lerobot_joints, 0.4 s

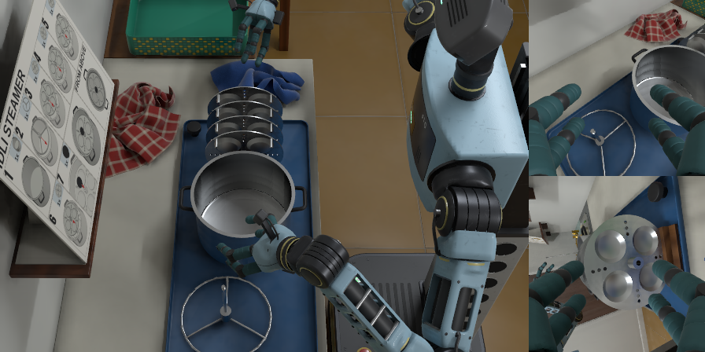R joints 52 87 -70 86 -21 66 -98, 466 -357 186, 31 85 -43, -17 -39 -90, 61, tips 19 -37 131, 19 40 131, -19 40 131, -19 -40 131. L joints 8 51 13 133 -104 77 -96, 470 229 291, 62 -52 -59, -65 -76 -1, 62, tips 19 38 131, 19 -40 131, -19 -40 131, -19 40 131. Torso joints 703. Base. Camera 435 930 1503, 0 -57 -82, -100 0 0
{"right_j1.pos": 51.9, "right_j2.pos": 87.2, "right_j3.pos": -69.5, "right_j4.pos": 86.0, "right_j5.pos": -21.1, "right_j6.pos": 66.1, "right_j7.pos": -97.6, "right_grip.pos": 55, "right_thumb_x.pos": 18.6, "right_thumb_y.pos": -37.2, "right_thumb_z.pos": 131.2, "right_index_x.pos": 18.6, "right_index_y.pos": 40.0, "right_index_z.pos": 131.3, "right_middle_x.pos": -18.6, "right_middle_y.pos": 39.7, "right_middle_z.pos": 131.3, "right_ring_x.pos": -18.6, "right_ring_y.pos": -39.5, "right_ring_z.pos": 131.3, "left_j1.pos": 8.3, "left_j2.pos": 50.8, "left_j3.pos": 13.3, "left_j4.pos": 132.7, "left_j5.pos": -103.6, "left_j6.pos": 77.4, "left_j7.pos": -95.9, "left_grip.pos": 55, "left_thumb_x.pos": 18.6, "left_thumb_y.pos": 37.8, "left_thumb_z.pos": 131.5, "left_index_x.pos": 18.6, "left_index_y.pos": -40.3, "left_index_z.pos": 131.5, "left_middle_x.pos": -18.6, "left_middle_y.pos": -40.3, "left_middle_z.pos": 131.5, "left_ring_x.pos": -18.6, "left_ring_y.pos": 40.3, "left_ring_z.pos": 131.5, "t1.pos": 702.8, "forward.pos": 0.0, "left.pos": 0.0, "turn_left.pos": 0.0}

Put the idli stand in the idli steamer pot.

{"right_j1.pos": 53.4, "right_j2.pos": 86.6, "right_j3.pos": -68.5, "right_j4.pos": 85.8, "right_j5.pos": -26.2, "right_j6.pos": 71.7, "right_j7.pos": -94.1, "right_grip.pos": 39, "right_thumb_x.pos": 18.6, "right_thumb_y.pos": -27.1, "right_thumb_z.pos": 130.2, "right_index_x.pos": 18.6, "right_index_y.pos": 26.4, "right_index_z.pos": 130.4, "right_middle_x.pos": -18.6, "right_middle_y.pos": 26.2, "right_middle_z.pos": 130.4, "right_ring_x.pos": -18.6, "right_ring_y.pos": -26.0, "right_ring_z.pos": 130.4, "left_j1.pos": -3.6, "left_j2.pos": 48.6, "left_j3.pos": 17.5, "left_j4.pos": 135.2, "left_j5.pos": -117.2, "left_j6.pos": 75.2, "left_j7.pos": -88.3, "left_grip.pos": 38, "left_thumb_x.pos": 18.6, "left_thumb_y.pos": 28.3, "left_thumb_z.pos": 131.5, "left_index_x.pos": 18.6, "left_index_y.pos": -29.1, "left_index_z.pos": 131.5, "left_middle_x.pos": -18.6, "left_middle_y.pos": -29.1, "left_middle_z.pos": 131.5, "left_ring_x.pos": -18.6, "left_ring_y.pos": 29.1, "left_ring_z.pos": 131.5, "t1.pos": 703.1, "forward.pos": 0.0, "left.pos": -0.1, "turn_left.pos": 0.0}
